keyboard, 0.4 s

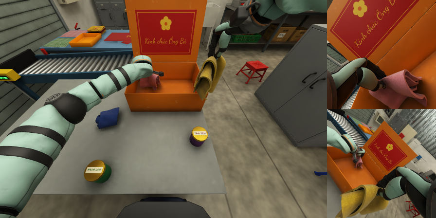R 153 163 342, -8 100 5, -21 -7 98, 0, tips 8 33 103, 18 43 106, 4 48 107. L -85 359 569, -3 92 38, 8 38 -92, 2, tips 3 -31 104, 18 -43 105, 3 -49 107. Base. Head 0 36. Camera 474, 0 77 64, 100 0 0

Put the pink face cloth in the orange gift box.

R> s1 L> f10 s15 k4 x2
